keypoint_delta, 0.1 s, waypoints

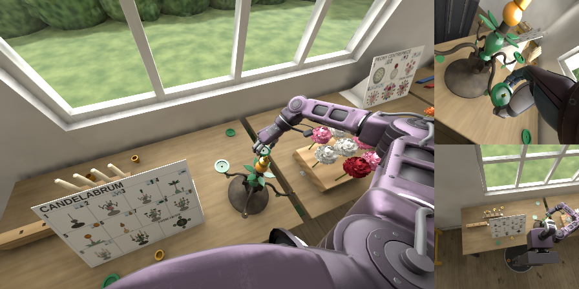R 186 522 337, -2 100 -4, -92 -3 -39, 49, tips 12 7 104, 20 69 105, 5 69 105, -9 36 47, -18 35 42. Base. Camera 698, 0 82 57, 100 0 0

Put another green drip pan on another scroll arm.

R500500500487499494513500505t500514499i500494500m501493499r501499501l501499501 B500500500
